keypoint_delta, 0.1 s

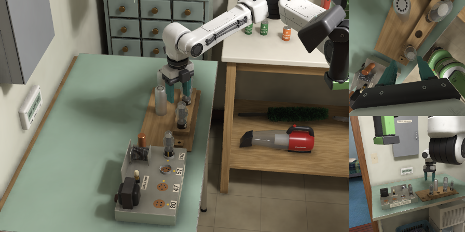R 0 1101 1533, 0 100 0, 82 0 57, 55. Base. Camera 1270, -1 61 79, 100 1 0

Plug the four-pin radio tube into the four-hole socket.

R510504555500501501502501498
